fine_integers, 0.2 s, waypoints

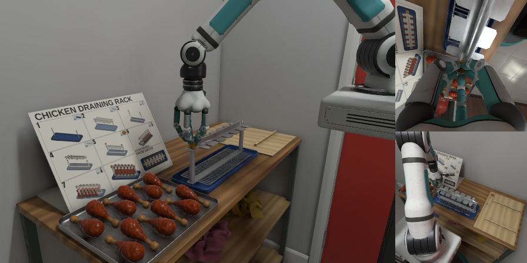R 500 312 951, 0 0 -100, -82 57 0, 17, tips 0 -17 147, 16 -5 147, 10 14 147, -10 14 147, -16 -5 147. Base. Camera -10 964 1234, 57 -76 -30, -80 -60 2
50029,31248,95133,-14484,27833,9,1734,0,-1659,14676,1587,-519,14682,986,1350,14656,-965,1364,14657,-1616,-511,14668,0,0,0

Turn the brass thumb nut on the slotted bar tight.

50003,31275,95118,-20385,23874,21,1751,0,-1648,14619,1582,-516,14681,967,1381,14632,-1025,1316,14632,-1579,-510,14651,-13,11,0
